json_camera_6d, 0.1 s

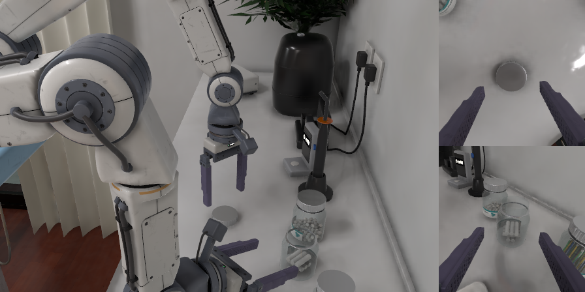R 89 194 717, 72 -2 70, 66 35 -67, 80. L 11 100 897, 0 87 49, -79 30 -54, 80. Camera 594, 0 -87 -48
{"right": {"position": [0.089, 0.194, 0.717], "rotation": [0.229, -0.936, -0.268, 0.659, 0.351, -0.665], "gripper": 0.080}, "left": {"position": [0.011, 0.100, 0.897], "rotation": [0.614, 0.385, -0.689, -0.790, 0.296, -0.538], "gripper": 0.080}}

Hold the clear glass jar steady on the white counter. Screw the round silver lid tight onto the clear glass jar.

{"right": {"position": [0.090, 0.196, 0.719], "rotation": [0.236, -0.927, -0.290, 0.636, 0.373, -0.675], "gripper": 0.080}, "left": {"position": [0.011, 0.104, 0.899], "rotation": [0.639, 0.374, -0.672, -0.769, 0.309, -0.559], "gripper": 0.080}}
